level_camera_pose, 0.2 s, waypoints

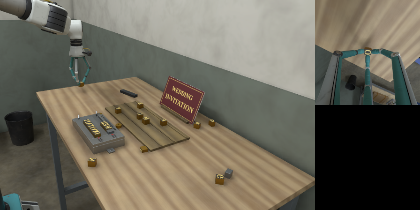R -411 476 1375, 0 100 0, -82 1 -58, 16, tips 0 -17 199, 14 12 200, -7 4 196. Base. Camera 529, 1 40 92, 100 -3 0
R397619594500600500418501442016t500500500i500500500m500500500 B500500500

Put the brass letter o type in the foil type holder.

R401609581502600502414503450002t500508497i492489497m501500500
